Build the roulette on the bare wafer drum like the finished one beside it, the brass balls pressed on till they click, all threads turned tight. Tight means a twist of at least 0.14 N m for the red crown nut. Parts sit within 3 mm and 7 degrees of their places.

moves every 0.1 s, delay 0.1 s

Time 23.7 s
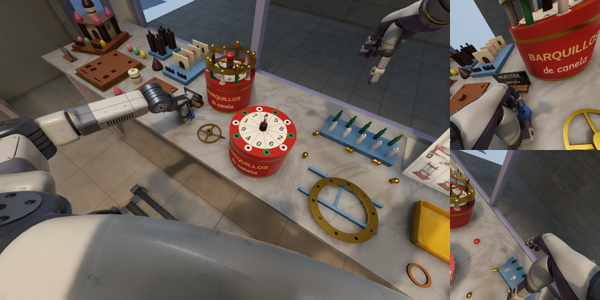C557 R584558354500600500526500597096t515488623i521606624m504606625r487607622l472604602e625551275 L463637388526597498491500400013t518473607i517435608m506456564r490459557l478459552e386577311

L501491500m500499499r500499499l500499499
L504478498501501500500t500496498i501507497
L509466494501503500500t500498499i501505498r500498499
L514455490500505501500t500499499i501504498m500500502r500499501l501500501
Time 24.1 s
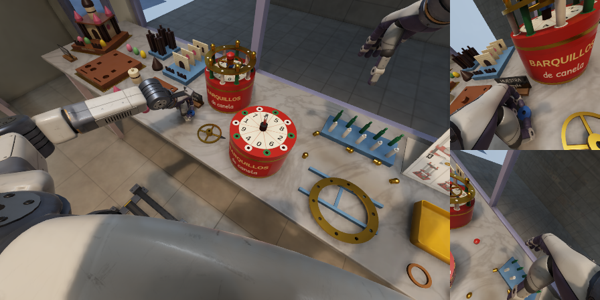C557 R584558354500600500526500597096t515488623i521606624m504606625r487607622l472604602e625551275 L464632387526597498490500400013t517473607i517435608m506456563r490458556l478458551e385576311

L520446486500507500500m500500503r500500502l501501502
L524441484499508500500
L525439483499509500500t500497498i501505498
L528443481500510500500i501506498m500500499e509483515
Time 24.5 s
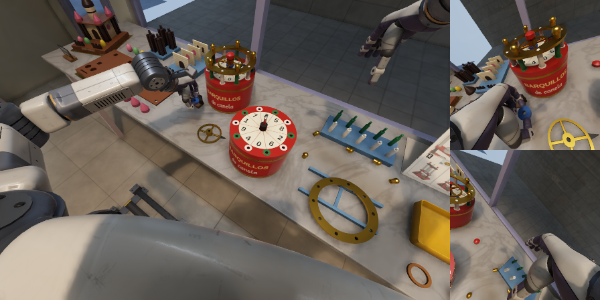C557 R584558354500600500526500597096t515488623i521606624m504606625r487607622l472604602e625551275 L474606380525597495479500402013t518473607i518435608m506456566r490458558l479459553e386569315

L532447477500511500500t500496498r499499499l500499499
L538454472500512500500t500497499m500500498r499499498
L544463468499512500500t500496498
L550474466499513500500i501507497l500500499
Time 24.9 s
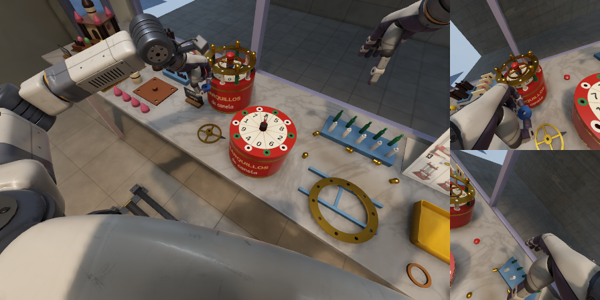C557 R584558354500600500526500597096t515488623i521606624m504606625r487607622l472604602e625551275 L489587369524597491463500407013t518473607i518435608m506455564r490457557l478458552e393564323

L553485464500514500500t500495498i501508497m500499499
L555493461500514500500t500496498i501507497e538501524
L554498461500514500500t500497498i501506497e540501522
L553500462499517500500i501505498e542501520
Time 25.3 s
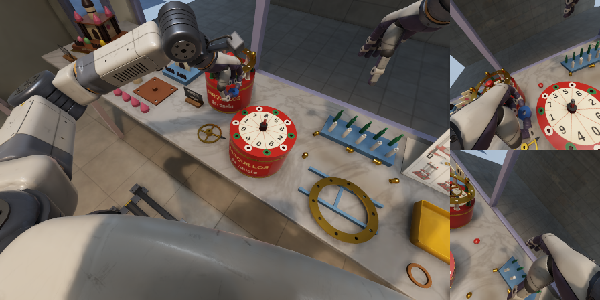C557 R584558354500600500526500597096t515488623i521606624m504606625r487607622l472604602e625551275 L508583355521597487448500414013t518473607i518435608m506455563r490457556l478458551e404564330

L550501464499521500500t499498498m500501501
L541505472500521499500t499499499i500504499m500501502r500500501l501501501
L525512484500516499500i500505498m500501503r500501502l501501502
L510514493500509499500t500498499m500500502
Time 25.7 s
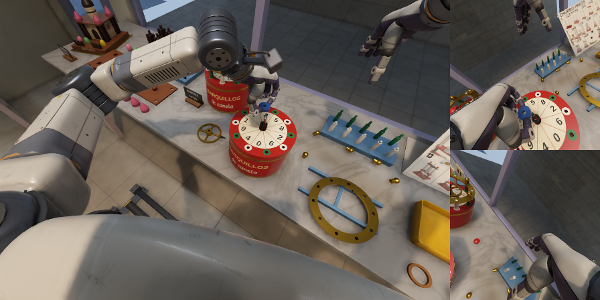C557 R584558354500600500526500597096t515488623i521606624m504606625r487607622l472604602e624551275 L527585342516597481425500434013t517473607i517435608m506456565r490458557l478459552e422566337

L502507498t500499499i501504498
L500502500500501500500
L500500500m500500501r500500501
hold
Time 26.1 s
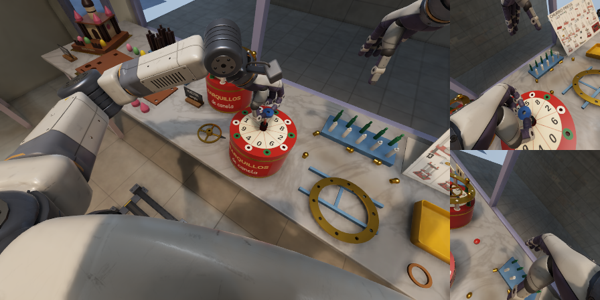C557 R584558354500600500526500597096t515488623i521606624m504606625r487607622l472604602e625551275 L528587341516597480423500436013t517473607i518435608m506455566r490458559l478459553e422568337

L499499500499500500500
L498498500497500500500
L498499500496500500500
hold
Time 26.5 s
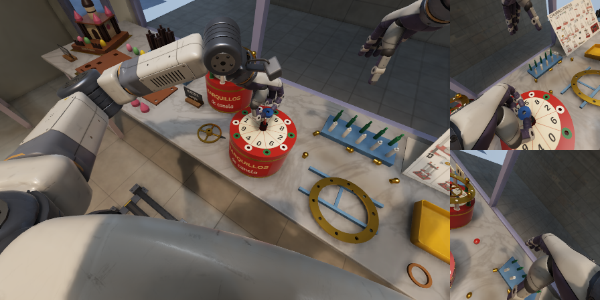C557 R584558354500600500526500597096t515488623i521606624m504606625r487607622l472604602e625551275 L528586341516596477423498436013t517473607i518435608m506456567r490458559l478459553e422568337

L500503500
L500505500
L500506500
L500506500
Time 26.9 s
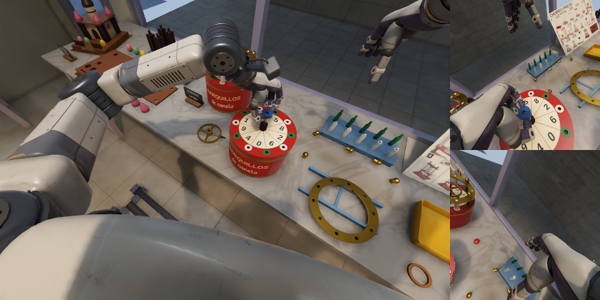C557 R584558354500600500526500597096t515488623i521606624m504606625r487607622l472604602e625551275 L527588341516596476423497436013t517473607i518435608m506455567r490458559l478459553e422569337

L500505500
L500503500
hold
hold
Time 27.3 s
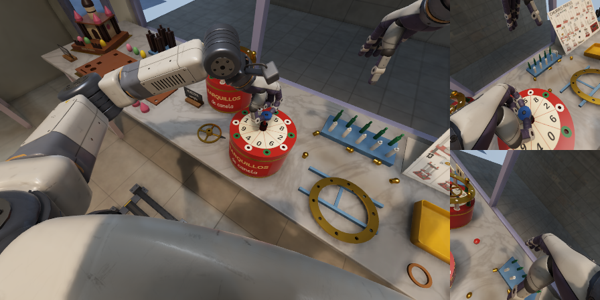C557 R584558354500600500526500597096t515488623i521606624m504606625r487607622l472604602e625551275 L527589341516596476423497436013t517473607i518435608m506455567r490458559l478459553e422569336

L500508500
L500516500
L500519499
L500517500
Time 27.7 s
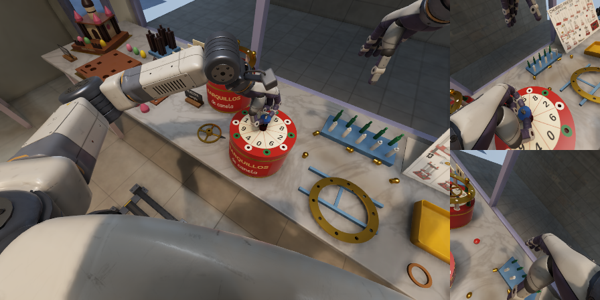C557 R584558354500600500526500597096t515488623i521606624m504606625r487607622l472604602e625551275 L527594341516596476423497436013t517473607i518435608m506455567r490458559l478459553e421572335

L500511500
Li500503499
L500499500t500499500i500501500
L500498500t500501500i500499500
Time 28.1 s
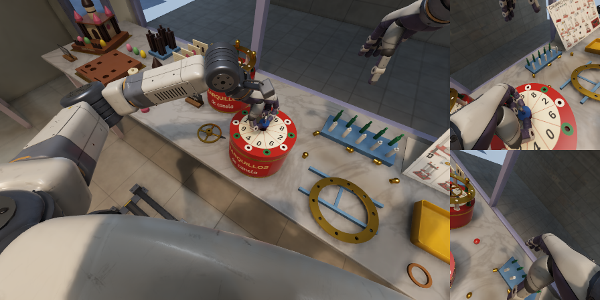C557 R584558354500600500526500597096t515488623i521606624m504606625r487607622l472604602e625551275 L527597341516596476423497436014t517473607i517434608m506456567r490458559l478459553e420573335

L500497500t500504500i500497500
L500495500t500506501i500495500
L500485500t498508500i499491499m500501503r500500502l500501502
L500473500t499504499i499494499m500501505l501502503
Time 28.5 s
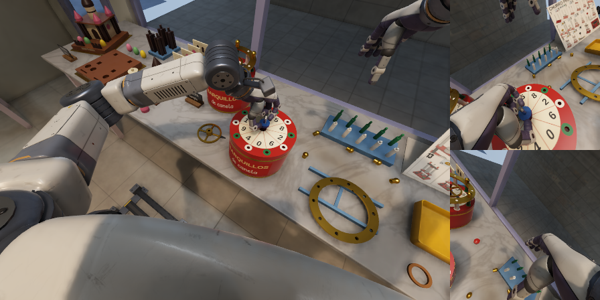C557 R584558354500600500526500597096t515488623i521606624m504606625r487607622l472604602e625551275 L527594341516596476423497436022t517479607i517429608m506456567r490458560l478460554e421572335

L501468499m500500505l501502503
L500471500m500500504r500500502l501501503
L500483500500500501500m500500503r500500502
L500494500r500500502
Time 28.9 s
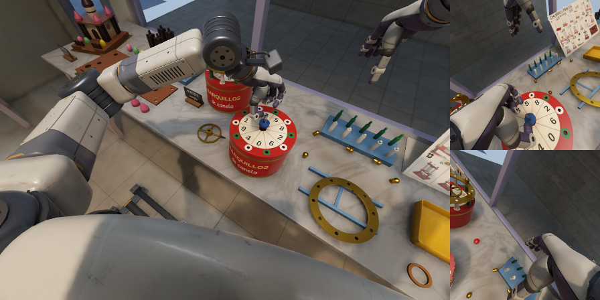C557 R584558354500600500526500597096t515488623i521606624m504606625r487607622l472604602e625551275 L527583341516596477423497436025t517481606i516426607m506456573r490458563l479462558e423566337

Lr500500502l500500501
Ll500500501
Li500500501
Lt501501504i500497506m500500504r500501501
Lt503508512i501487515m499496522
Lt500519517i503476516m499475542r500501501
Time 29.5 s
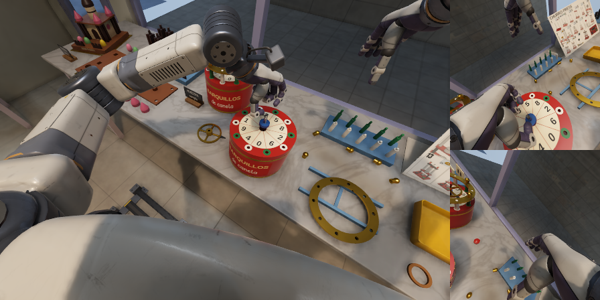C557 R584558354500600500526500597096t515488623i521606624m504606625r487607622l472604602e625551275 L527583340515596477423497436027t517482608i516423611m506457577r490459565l479462559e423566338

Lt498527513i506475510m500451544l500499501
Lt498522506i506484502m501443528
Lt498513500i505493499m501463509
Lm501480501
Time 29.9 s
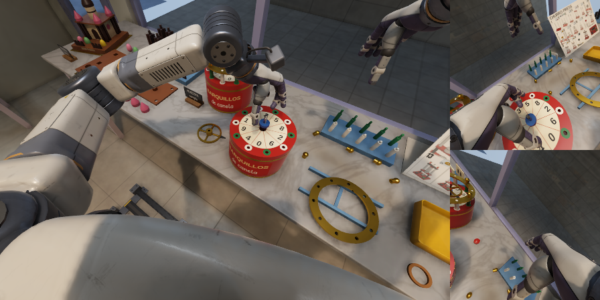C557 R584558354500600500526500597096t515488623i521606624m504606625r487607622l472604602e625551275 L527583340515596477423497436094t516509624i522396625m506405626r490460566l478461560e423566337

Li501497499
L498500501t499496501i500505500m500507500
L490499505502502500500t499484501i500512500m500511499
L479499511504504501500t500485501m500511500e479495494
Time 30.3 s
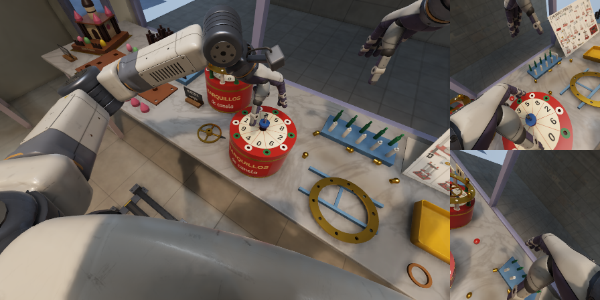C557 R584558354500600500526500597096t515488623i521606624m504606625r487607622l472604602e625551275 L527583341515596477423497437095t515510624i523400626m506399626r490460566l478461560e422566337

L465500519507507502500t500488500m500512500e469492490
L454500524509509503500t500490499i500508499m500512500
L446502527509509503500t500487500i500513500m500512500
L445506528509509503500t500487500i500513500m500512500
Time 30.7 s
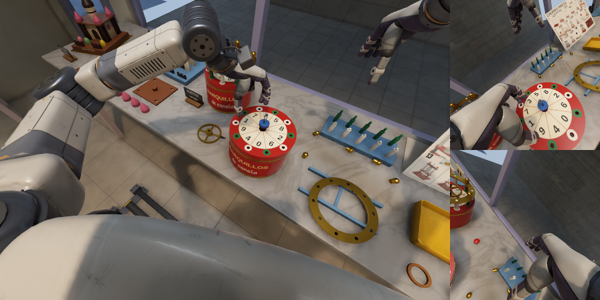C557 R584558354500600500526500597096t515488623i521606624m504606625r487607622l472604602e625551275 L514583348511598484418500443068t515494624i524410625m506413625r490460566l478461560e411564334

L451522526508508503500t500489500i500512500m500512500
L460538521507508502500t500499500i500501500m500501500
L468551517506507502500t500495499i500503500m500502499r500500499l501500498
L473555514506505501500t500498500i500504500m500503500r500500501l501500500
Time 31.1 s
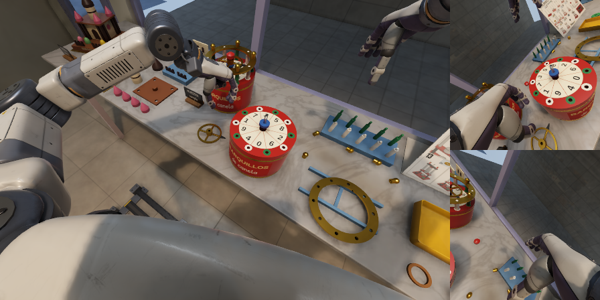C557 R584558354500600500526500597096t515488623i521606624m504606625r487607622l472604602e625551275 L494591359506600495411503454041t515481624i524425625m506425625r490460566l478461560e395566323

L478557511505504501500t500497500i500505500
L482553509504504501500t500501500i501500500m500499500r500500501l500500501
L489541506t500495500i500502500m500501500r500500499l500500499e494508491
L495529502t500499500i500501500r500500499l500501500
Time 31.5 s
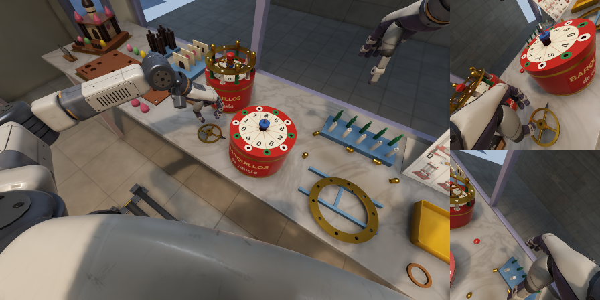C557 R584558354500600500526500597096t515488623i521606624m504606625r487607622l472604602e625551275 L484616364505600502408505461038t515479624i524427625m506426625r490460566l479461560e388573315

L499515500t500497500i499502500m500503500l500500499
Lt500501500m500499500r500500501l500500501
Lm500501500
hold
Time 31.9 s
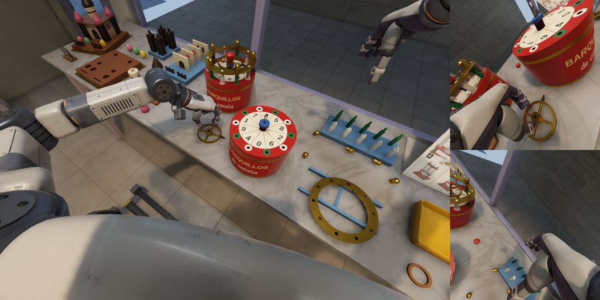C557 R584558354500600500526500597096t515488623i521606624m504606625r487607622l472604602e625551275 L483622364505600502408505461034t515478624i523429625m506428625r490460566l479461560e387574314

L501502500m500501500
L501510500i501500500
L501520499
L501523499
L501522499t500496500i500505500m500505500
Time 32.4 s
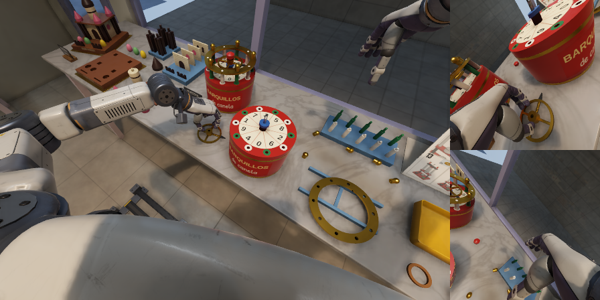C557 R584558354500600500526500597096t515488623i521606624m504606625r487607622l472604602e625551275 L483628364504600501408505461034t515478624i524429625m506429625r490460566l479461560e388577314

L500513500
L500505500t500496500i500505500
Lt500496500i500505500m500505500
Li500505500
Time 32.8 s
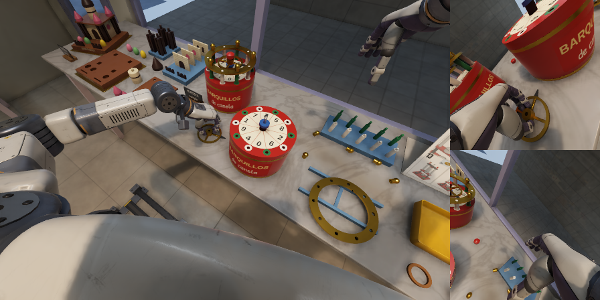C557 R584558354500600500526500597096t515488623i521606624m504606625r487607622l472604602e625551275 L483632364505600502408505461024t515474624i524435625m506434625r490460566l479461560e389578313

Lt500501500i500505500m500502500
Lt500499500i500501500
Lt501492498i499503499m500504498r500500499l500500499
Lt501484496i499506498m500507497r500500497l501500497
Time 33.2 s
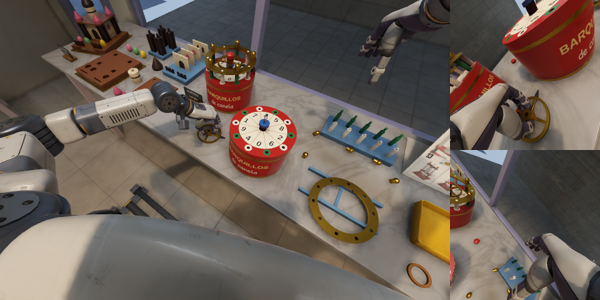C557 R584558354500600500526500597096t515488623i521606624m504606625r487607622l472604602e625551275 L484631364505600502408505461023t515474625i524438626m506435625r490460566l479461560e389578313

Lt502479494i498509497m500510496
Lr500500497
Li499510496m499510496r500500497l501500497
Li499511496
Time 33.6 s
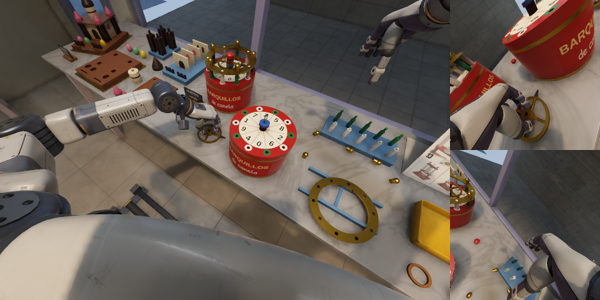C557 R584558354500600500526500597096t515488623i521606624m504606625r487607622l472604602e625551275 L484631364505600502408505461020t515472624i523438625m507436625r490460563l479461557e389578313

Lr500500497
L500497500t502480494i499510497r500500497l500500498
L500487500
L500473500r500499497l500500498
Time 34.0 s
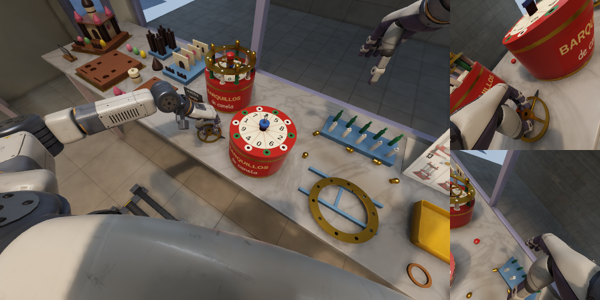C557 R584558354500600500526500597096t515488623i521606624m504606625r487607622l472604602e625551275 L484630364505600502408505461019t515471624i523437625m507436625r490460559l479461554e388577313

L500456500
L500442500
L500433500500501500500r499499499l500499499
L501431500500502500500e501476510
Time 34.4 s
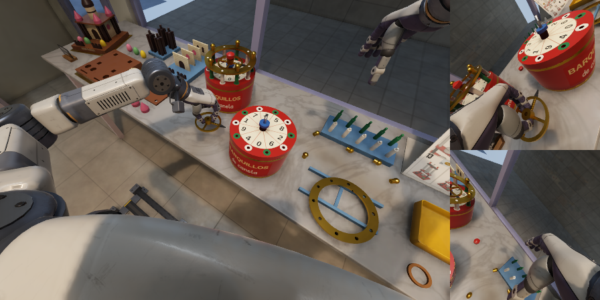C557 R584558354500600500526500597096t515488623i521606624m504606625r487607622l472604602e625551275 L483608364505600502408505461019t515471624i523437626m507436625r490459557l479461552e387570315

L504431498500502500500e505476513
L510434495500502500500t502482494r500499499l500499499e512478517
L523440488500504500500e520482522
L535449482500505500500
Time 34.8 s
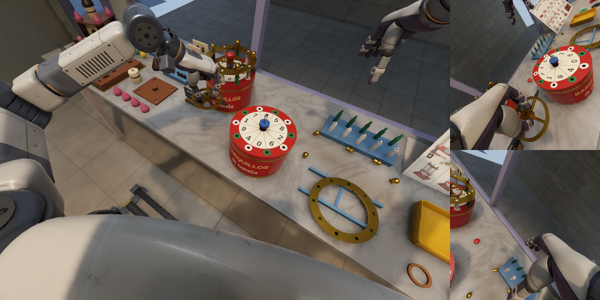C557 R584558354500600500526500597096t515488623i521606624m504606625r487607622l472604602e625551275 L488581362505600502407505465019t515471624i523437626m507436625r490458556l478459551e392561322

L548465475500506500500
L556480472500506500500
L560492469499507500500
L559499469500507500500
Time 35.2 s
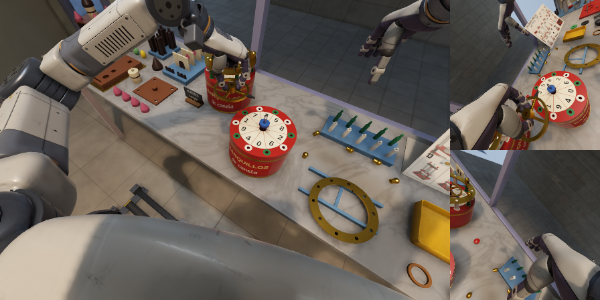C557 R584558354500600500526500597096t515488623i521606624m504606625r487607622l472604602e625551275 L509571351505600501404505473019t515471624i523437626m507436625r490458556l478459551e409558334

L554507472500507500500
L544513477500507499500e535505511
L525520486500505499500e518508504
L509523495500503499500
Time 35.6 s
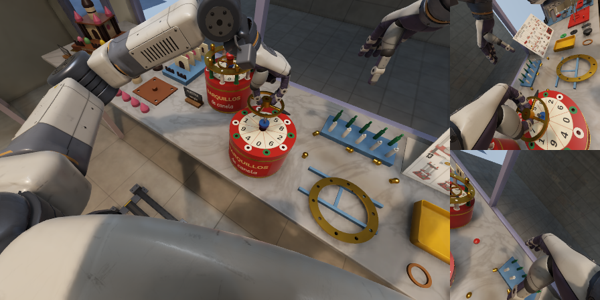C557 R584558354500600500526500597096t515488623i521606624m504606625r487607622l472604602e624551275 L527576341505600501402505482019t515471624i523437626m507436625r490458556l478459551e424560339

L500516500
hold
hold
hold
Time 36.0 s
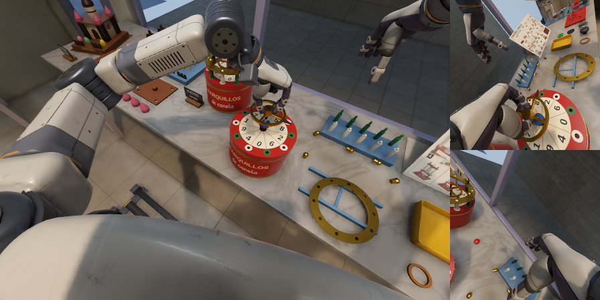C557 R584558354500600500526500597096t515488623i521606624m504606625r487607622l472604602e625551275 L527581341505600501402505483019t515471624i523437626m507436625r490458556l478459551e424562338

hold
L498499499501500498500
L497500497501500496500
L498500497501499497500
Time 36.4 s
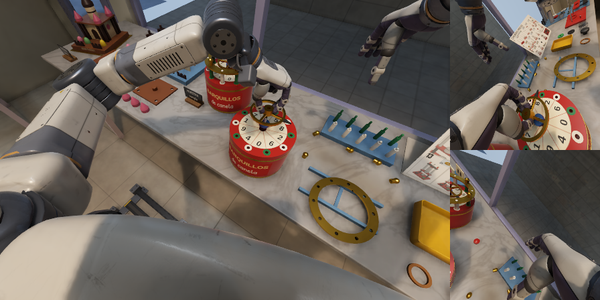C557 R584558354500600500526500597096t515488623i521606624m504606625r487607622l472604602e625551275 L527580341508600502402508483019t515471624i523437626m507436625r490458556l478459551e422563338

L499501499
L500503500
L500505500
L500506500
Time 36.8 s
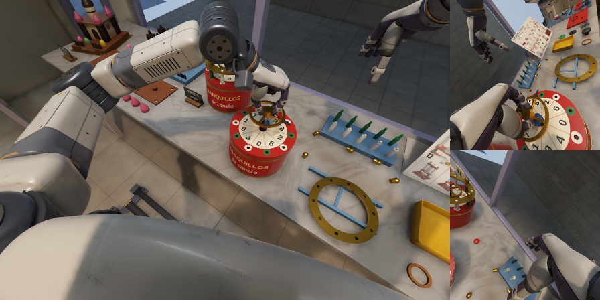C557 R584558354500600500526500597096t515488623i521606624m504606625r487607622l472604602e625551275 L527582340509600502402509482019t515471624i523437626m507436625r490458556l478459551e421564337

L500505500
L500504500i499511496m499511495r500499500l500499500
hold
hold
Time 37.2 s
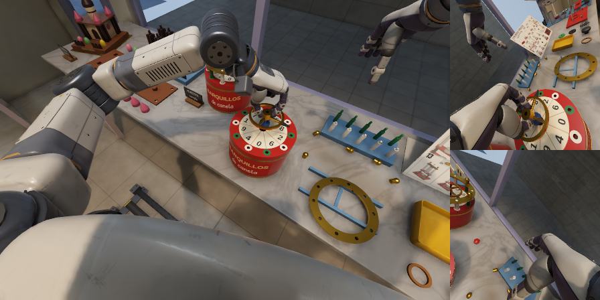C557 R584558354500600500526500597096t515488623i521606624m504606625r487607622l472604602e625551275 L527584341509600502402509482019t515471624i523437625m507436625r490457556l478458551e421565337

hold
L500505499
L500511499
L500514500
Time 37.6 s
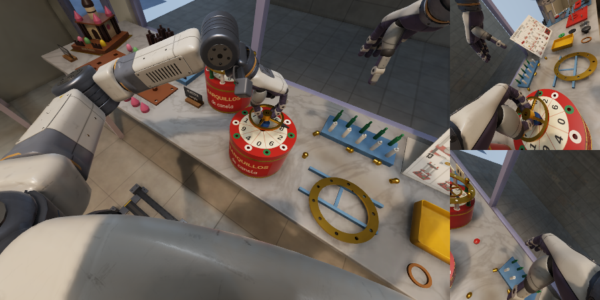C557 R584558354500600500526500597096t515488623i521606624m504606625r487607622l472604602e625551275 L527585340509600502402510482019t514471624i523438625m508436625r490457556l478458551e421566337

L499514500
L500508500
Lt503487497i500508498m498509497
L500499500t501495499i500503499m499503499
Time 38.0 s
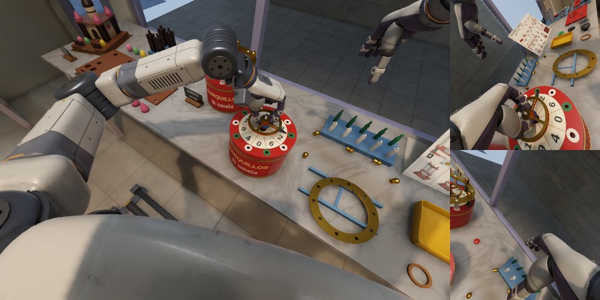C557 R584558354500600500526500597096t515488623i521606624m504606625r487607622l472604602e625551275 L527589340509600502402509482019t514471624i523438625m508436625r490457556l478458551e420568336

L500497500t500501500i500499500m500499500
L500497500t500503500i500497500m501497500
L500495500t500505500i500495500m501494500
L500487500t500508500i500491500m500492500r500501502l501502502
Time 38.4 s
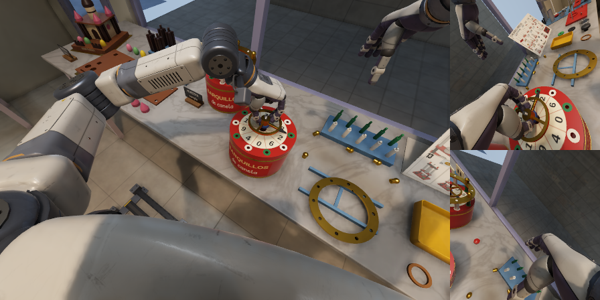C557 R584558354500600500526500597096t515488623i521606624m504606625r487607622l472604602e625551275 L527588340509600502402509482025t514474624i523435625m508433626r490457556l478458551e420568336

L502479504500499500500t501505500m499494500r500502506l500501503
L510480520500494500500r500501504l501502505
L519486539500488501500i501499500m499500500r500501503l500501503
L525494552499484501500r500500502l501502503
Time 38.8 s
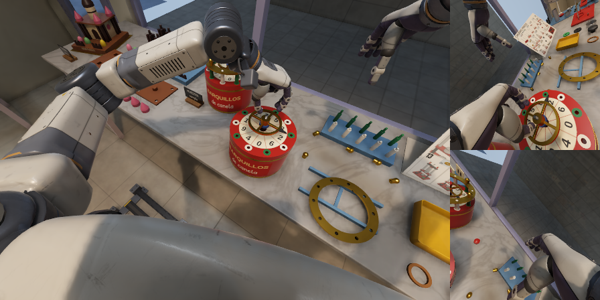C557 R584558354500600500526500597096t515488623i521606624m504606625r487607622l472604602e625551276 L531581348508600503404509474037t515479624i523428625m507427626r490459561l478460556e426564339

L528499557499483501500l501501503e533489508
L528506558500484501500r500500502
L527513555500485501500r500500502
L523529547500487501500r500500502l500500501
